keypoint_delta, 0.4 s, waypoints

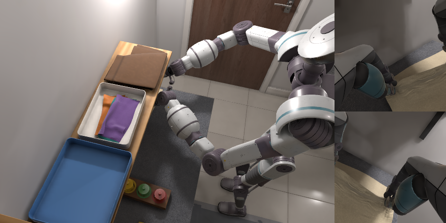R -55 1454 1235, -25 97 1, -93 -24 28, 0, tips 21 45 153, 29 60 154, 8 58 153. L -105 1451 1067, -23 97 13, 93 25 -28, 0, tips 19 -47 154, 30 -62 155, 6 -64 154. Base. Camera 1522, 3 82 58, 100 -4 0

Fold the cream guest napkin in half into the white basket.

R510489498491499502483494504t504529489i499481491m500493496 L509489497488497505488495504t506465485i498522490m501509496 B500500500
